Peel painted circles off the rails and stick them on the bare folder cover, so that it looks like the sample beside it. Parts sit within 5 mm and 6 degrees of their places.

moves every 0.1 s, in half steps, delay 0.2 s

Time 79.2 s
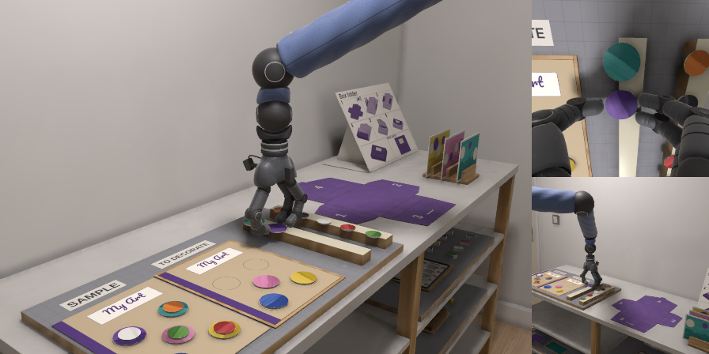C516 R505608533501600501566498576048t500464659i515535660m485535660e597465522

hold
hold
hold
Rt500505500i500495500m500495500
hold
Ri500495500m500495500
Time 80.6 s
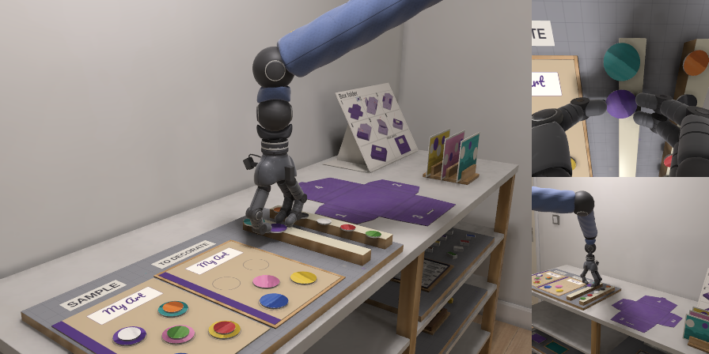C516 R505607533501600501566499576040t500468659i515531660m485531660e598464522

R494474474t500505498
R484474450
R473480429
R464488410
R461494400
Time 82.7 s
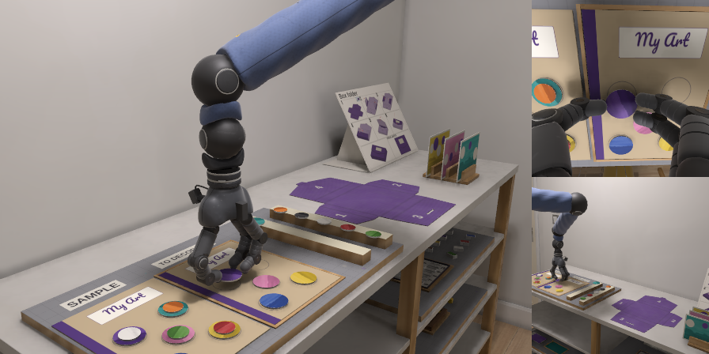C516 R482608476501600501566498575040t500468659i515531660m485531660e567467512

R496520503
R497514501
R500508500
R501504498
hold
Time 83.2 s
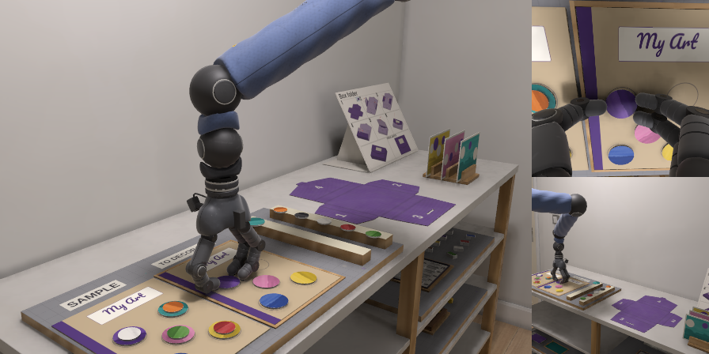C516 R481613477501600501566498575040t500468659i515531660m485531660e565469512

R501502498
hold
hold
R501496498
hold
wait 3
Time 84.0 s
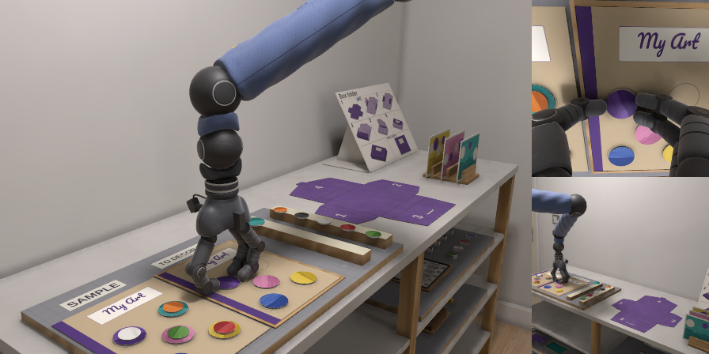C516 R481613477501600501566498575040t500469659i515532660m485531660e565469511

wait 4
Rt500502499i500498499m500498499
Rt500499500i500501500m500501500
Rt500498500i500502500m500502500
Rt500497500i500503500m500503500
Rt500497500
R504496497
hold
Rt500499500
R504490502503500499500
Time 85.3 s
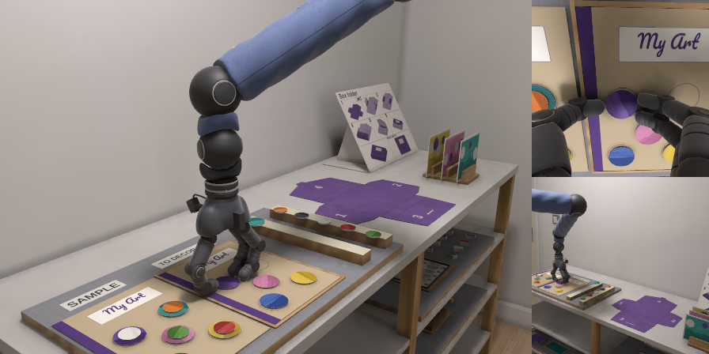C516 R481613477501600501566499575046t500465658i515534660m485534660e565469511

R508482506504500497500
R518482517508500493500
R531486530513500489500
R528496529512500490500
R515508515507500495500
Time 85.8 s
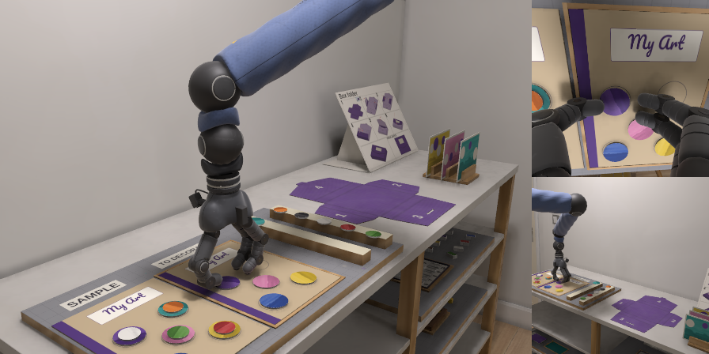C516 R485610481505600506565492575047t500465658i515534660m485534660e565468511

R504514500
R501508498
R503506499
Rt500498503
Rt500497503
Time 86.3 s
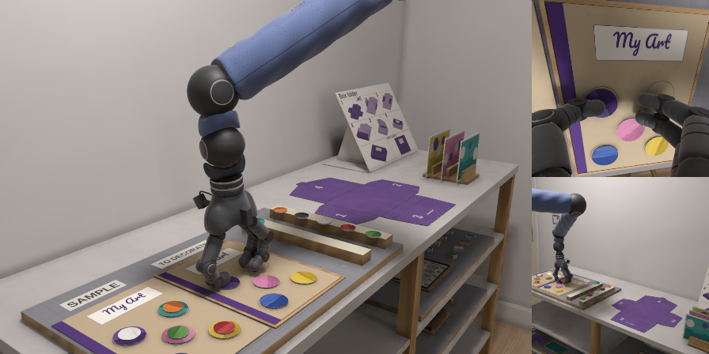C516 R486612483507599509565488575046t500466657i515534660m485534660e563469511

hold
Rt500496504
R504496502
R505482507501502498500t500495504
R506468523500502500500t500496503
